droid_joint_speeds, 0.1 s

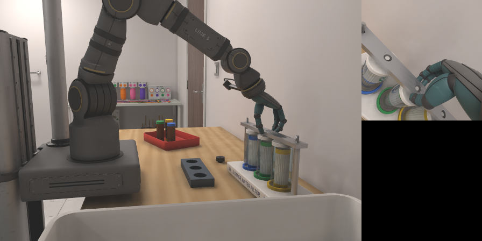R joints 51 20 44 110 -15 20 -2, 532 -67 170, 0 -1 -100, 100 2 0, 25, tips 14 23 104, 20 60 105, 5 60 105. Torso joints 582. Base. Camera 144 -812 328, 18 97 -16, 98 -19 0

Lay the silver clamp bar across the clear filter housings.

[-0.02, 0.01, -0.02, 0.00, -0.01, -0.01, 0.01, 0.87, 0.001, -0.037, 0.012, 0.011, 0.026, 0.005, 0.002, 0.025, 0.006, -0.001, 0.000, 0.000, 0.00]
